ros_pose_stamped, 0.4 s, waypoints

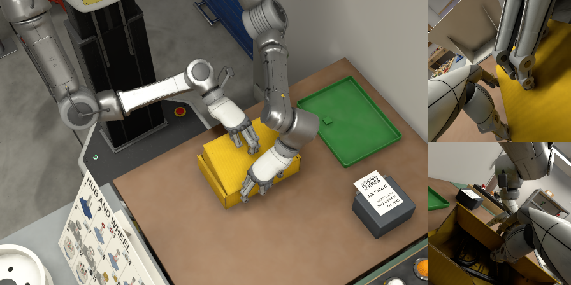R 557 104 112, 39 2 -92, 92 7 39, 36, tips 15 30 137, 25 83 136, 7 81 133, -11 44 68. L 661 86 63, 0 0 -100, -8 100 0, 98, tips 9 6 133, 26 -104 137, 7 -113 135, -11 -44 71. Base. Camera 1364 -413 1646, -47 25 -85, 53 84 -5
right_pose: {position: {x: 0.5572, y: 0.1037, z: 0.1124}, orientation: {x: 0.665, y: 0.719, z: 0.146, w: 0.139}}
right_gripper: {position: 0.0362}
right_thumb: {thumb_x: 0.0150, thumb_y: 0.0301, thumb_z: 0.1365}
right_index: {index_x: 0.0248, index_y: 0.0835, index_z: 0.1362}
right_middle: {middle_x: 0.0070, middle_y: 0.0814, middle_z: 0.1331}
right_ring: {ring_x: -0.0113, ring_y: 0.0445, ring_z: 0.0680}
left_pose: {position: {x: 0.6613, y: 0.0862, z: 0.0626}, orientation: {x: 0.040, y: -0.999, z: 0.000, w: 0.001}}
left_gripper: {position: 0.0980}
left_thumb: {thumb_x: 0.0094, thumb_y: 0.0059, thumb_z: 0.1332}
left_index: {index_x: 0.0257, index_y: -0.1038, index_z: 0.1366}
left_middle: {middle_x: 0.0067, middle_y: -0.1127, middle_z: 0.1353}
left_ring: {ring_x: -0.0107, ring_y: -0.0436, ring_z: 0.0713}
base: {forward: 0.0000, left: 0.0000, turn_left: 0.000}

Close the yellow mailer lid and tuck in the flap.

right_pose: {position: {x: 0.5567, y: 0.1041, z: 0.1051}, orientation: {x: 0.673, y: 0.728, z: 0.097, w: 0.093}}
right_gripper: {position: 0.0903}
right_thumb: {thumb_x: 0.0096, thumb_y: -0.0078, thumb_z: 0.1302}
right_index: {index_x: 0.0256, index_y: 0.0987, index_z: 0.1353}
right_middle: {middle_x: 0.0070, middle_y: 0.0982, middle_z: 0.1356}
right_ring: {ring_x: -0.0103, ring_y: 0.0436, ring_z: 0.0714}
left_pose: {position: {x: 0.6610, y: 0.0862, z: 0.0626}, orientation: {x: 0.039, y: -0.999, z: 0.000, w: 0.001}}
left_gripper: {position: 0.1014}
left_thumb: {thumb_x: 0.0084, thumb_y: 0.0092, thumb_z: 0.1332}
left_index: {index_x: 0.0260, index_y: -0.1032, index_z: 0.1370}
left_middle: {middle_x: 0.0066, middle_y: -0.1130, middle_z: 0.1353}
left_ring: {ring_x: -0.0106, ring_y: -0.0434, ring_z: 0.0706}
base: {forward: 0.0000, left: -0.0001, turn_left: 0.000}
